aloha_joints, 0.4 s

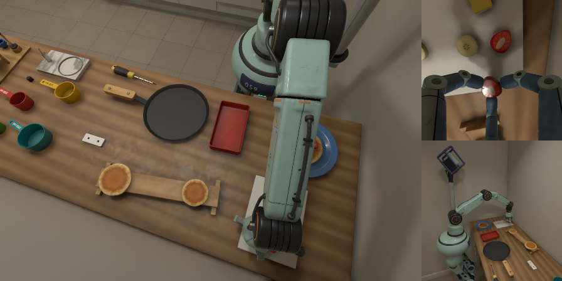R joints -19 53 66 -2 57 51, 595 213 38, -1 0 -100, 86 -50 -1, 28, tips 0 -22 132, 19 11 132, -19 11 132. Torso joints 312. Base. Camera 656 128 723, -33 -22 -92, -48 88 -4
[-0.339, 0.919, 1.160, -0.033, 0.986, 0.882, 0.20, 0.000, -0.022, 0.132, 0.019, 0.011, 0.132, -0.019, 0.011, 0.132, 0.312, 0.000, 0.000, 0.000]

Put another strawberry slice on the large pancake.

[-0.401, 0.651, 1.568, -0.044, 0.848, 0.955, 0.19, 0.000, -0.021, 0.132, 0.018, 0.011, 0.131, -0.019, 0.011, 0.131, 0.312, 0.000, 0.000, 0.000]
